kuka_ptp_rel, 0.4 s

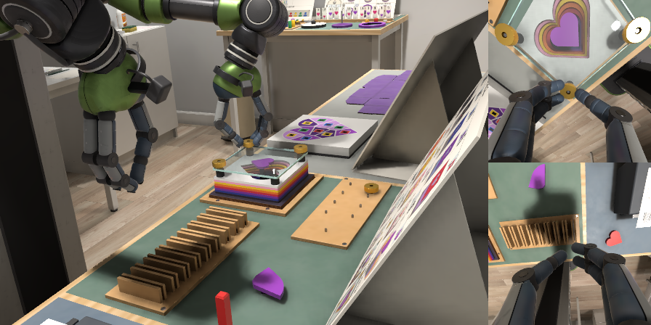R joints 5 -9 105 40 -98 91, 407 -176 171, 0 0 -100, -1 -100 0, 7, tips 0 -13 145, 12 11 146, -12 11 146. L joints 9 -11 93 19 -112 32, 340 229 79, 7 3 -100, -78 -62 -8, 15, tips 0 16 144, 12 -16 146, -12 -15 146. Torso joints 827. Base. Camera 850 -637 414, -48 80 -36, 87 49 -8

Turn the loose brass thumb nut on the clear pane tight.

R: PTP_REL {A1 -0.02, A2 0.10, A3 -0.12, A4 -0.01, A5 0.01, A6 0.02}
R: GRIP(6.7)
L: PTP_REL {A1 -9.24, A2 0.02, A3 -0.05, A4 -26.45, A5 0.01, A6 -42.04}
L: GRIP(0.4)
L: SET_thumb({thumb_x 0.0, thumb_y 1.3, thumb_z 0.9})
L: SET_index({index_x 0.0, index_y 1.3, index_z -0.5})
